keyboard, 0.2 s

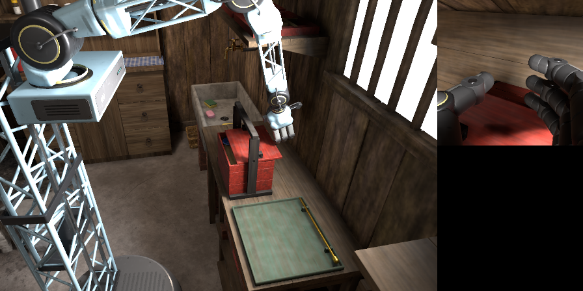R 261 720 1176, 18 88 43, 28 37 -88, 44, tips 0 -35 175, 30 32 178, 0 32 178, -30 33 178. Base. Camera 937, -1 56 83, 100 1 0

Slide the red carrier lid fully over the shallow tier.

> a16 r1 s3
